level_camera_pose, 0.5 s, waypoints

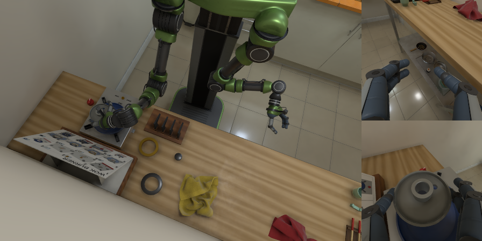R -371 1040 475, -56 58 60, 69 -8 72, 108, tips 0 -60 146, 12 71 146, -12 59 149. L 622 1148 447, 42 57 -70, -86 0 -51, 50, tips 0 34 145, 12 -33 147, -12 -33 147. Base. Camera 1190, 4 92 39, 100 -4 0
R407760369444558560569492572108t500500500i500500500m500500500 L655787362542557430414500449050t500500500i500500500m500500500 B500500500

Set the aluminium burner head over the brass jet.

R416764369444558560569492572093t500522502m500466500 L656787362542557430414500449050i500500499m500500499
